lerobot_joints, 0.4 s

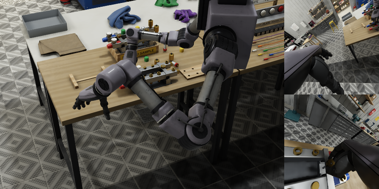R joints 16 27 75 63 -94 -91, 447 -374 94, 0 0 -100, 6 100 0, 22, tips 15 28 124, 22 65 125, 5 65 125, -11 40 63, -27 38 57. L joints 23 63 119 80 -86 -3, 480 400 458, 0 0 -100, -82 57 0, 96, tips 15 12 123, 26 -105 124, 5 -106 125, -16 -106 122, -40 -102 103. Torso joints 704. Base. Camera 201 1417 1335, 8 -79 -61, -99 -10 -1
{"right_j1.pos": 16.1, "right_j2.pos": 27.0, "right_j3.pos": 75.0, "right_j4.pos": 63.0, "right_j5.pos": -94.2, "right_j6.pos": -91.1, "right_grip.pos": 23, "right_thumb_x.pos": 15.0, "right_thumb_y.pos": 27.9, "right_thumb_z.pos": 124.0, "right_index_x.pos": 22.1, "right_index_y.pos": 64.8, "right_index_z.pos": 124.8, "right_middle_x.pos": 5.0, "right_middle_y.pos": 65.5, "right_middle_z.pos": 124.9, "right_ring_x.pos": -11.4, "right_ring_y.pos": 39.9, "right_ring_z.pos": 62.6, "right_little_x.pos": -27.1, "right_little_y.pos": 37.9, "right_little_z.pos": 56.8, "left_j1.pos": 23.0, "left_j2.pos": 62.7, "left_j3.pos": 118.9, "left_j4.pos": 80.1, "left_j5.pos": -86.2, "left_j6.pos": -3.4, "left_grip.pos": 100, "left_thumb_x.pos": 15.0, "left_thumb_y.pos": 12.0, "left_thumb_z.pos": 123.1, "left_index_x.pos": 25.9, "left_index_y.pos": -105.4, "left_index_z.pos": 124.4, "left_middle_x.pos": 5.0, "left_middle_y.pos": -106.2, "left_middle_z.pos": 125.3, "left_ring_x.pos": -16.1, "left_ring_y.pos": -106.3, "left_ring_z.pos": 121.7, "left_little_x.pos": -39.7, "left_little_y.pos": -102.0, "left_little_z.pos": 103.2, "t1.pos": 703.5, "forward.pos": 0.0, "left.pos": 0.0, "turn_left.pos": 0.0}

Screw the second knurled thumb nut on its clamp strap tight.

{"right_j1.pos": 1.8, "right_j2.pos": 29.9, "right_j3.pos": 91.5, "right_j4.pos": 58.6, "right_j5.pos": -69.4, "right_j6.pos": -53.3, "right_grip.pos": 7, "right_thumb_x.pos": 16.8, "right_thumb_y.pos": 45.8, "right_thumb_z.pos": 118.5, "right_index_x.pos": 21.1, "right_index_y.pos": 56.9, "right_index_z.pos": 122.6, "right_middle_x.pos": 5.0, "right_middle_y.pos": 55.5, "right_middle_z.pos": 120.9, "right_ring_x.pos": -11.4, "right_ring_y.pos": 40.0, "right_ring_z.pos": 58.6, "right_little_x.pos": -27.2, "right_little_y.pos": 37.9, "right_little_z.pos": 54.0, "left_j1.pos": 23.1, "left_j2.pos": 62.5, "left_j3.pos": 118.8, "left_j4.pos": 80.1, "left_j5.pos": -86.3, "left_j6.pos": -3.4, "left_grip.pos": 100, "left_thumb_x.pos": 15.0, "left_thumb_y.pos": 11.9, "left_thumb_z.pos": 123.1, "left_index_x.pos": 25.9, "left_index_y.pos": -105.4, "left_index_z.pos": 124.4, "left_middle_x.pos": 5.0, "left_middle_y.pos": -106.2, "left_middle_z.pos": 125.3, "left_ring_x.pos": -16.1, "left_ring_y.pos": -106.3, "left_ring_z.pos": 121.7, "left_little_x.pos": -39.7, "left_little_y.pos": -102.0, "left_little_z.pos": 103.2, "t1.pos": 703.5, "forward.pos": 0.0, "left.pos": 0.0, "turn_left.pos": 0.0}
